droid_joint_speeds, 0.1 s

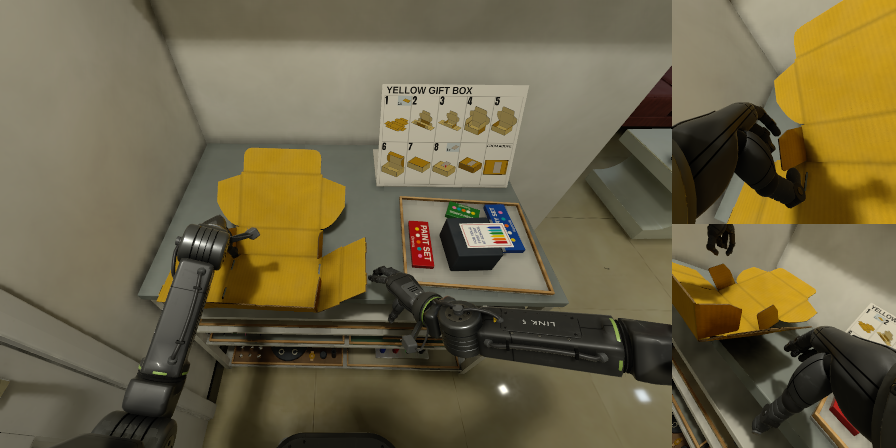R joints 45 54 -97 113 -26 -33 104, 426 -101 829, 21 34 -92, 87 37 33, 81, tips 12 -11 103, 18 88 104, 4 90 105, -10 90 102, -23 86 87. L joints 8 12 -8 105 -9 -70 45, 545 247 875, 21 -8 -98, -85 -51 -14, 30, tips 13 -10 91, 13 -69 92, 6 -37 62, -8 -34 55, -18 -32 50. Torso joints 791. Base. Camera 130 0 1455, 63 0 -78, 0 -100 0

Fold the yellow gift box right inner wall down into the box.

[0.00, -0.01, 0.00, -0.01, 0.01, 0.00, 0.00, 0.00, 0.000, 0.000, 0.000, 0.000, 0.000, 0.000, 0.000, 0.000, 0.000, 0.000, 0.000, 0.000, 0.000, 0.000, 0.000, 0.13, -0.12, 0.03, -0.14, -0.40, -0.13, 0.61, 0.63, 0.000, 0.000, 0.000, 0.000, 0.000, 0.000, 0.000, 0.000, 0.000, 0.000, 0.000, 0.000, 0.000, 0.000, 0.000, 0.001, 0.000, 0.000, 0.00]
